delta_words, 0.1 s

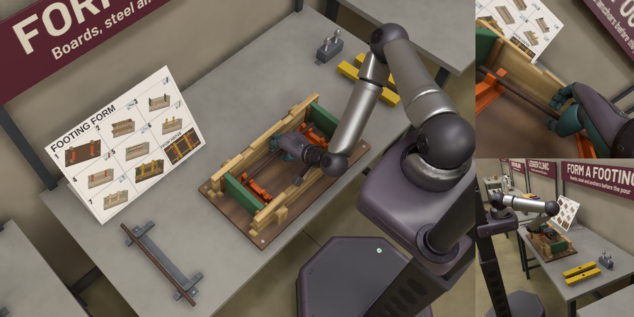R 114 1277 804, -27 91 31, -63 -41 66, 24, tips 15 27 124, 24 66 125, 6 66 125, -10 40 65, -22 39 59. Base. Camera 2154, -1 85 52, 100 1 0

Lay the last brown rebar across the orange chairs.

R up 12 open 1t500500500i500500500m500500500r500500500l500500500
